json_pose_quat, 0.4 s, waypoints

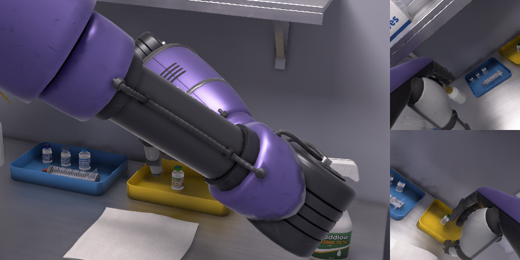R 764 -337 1051, 15 0 -99, 99 0 15, 58, tips 26 40 217, 42 124 219, 11 124 219, -17 70 115, -37 69 104. L 657 86 1216, 0 0 -100, -100 0 0, 168, tips 26 18 216, 37 -182 218, 7 -183 219, -22 -184 213, -49 -181 180. Camera -506 -789 1640, 89 27 -36, 30 -95 5
{"right": {"position": [0.764, -0.337, 1.051], "rotation": [0.056, 0.706, 0.704, 0.053], "gripper": 0.058, "thumb": [0.026, 0.040, 0.217], "index": [0.042, 0.124, 0.219], "middle": [0.011, 0.124, 0.219], "ring": [-0.017, 0.070, 0.115], "little": [-0.037, 0.069, 0.104]}, "left": {"position": [0.657, 0.086, 1.216], "rotation": [0.001, 0.707, -0.707, 0.000], "gripper": 0.168, "thumb": [0.026, 0.018, 0.216], "index": [0.037, -0.182, 0.218], "middle": [0.007, -0.183, 0.219], "ring": [-0.022, -0.184, 0.213], "little": [-0.049, -0.181, 0.180]}}

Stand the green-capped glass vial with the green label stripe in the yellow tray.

{"done": true}
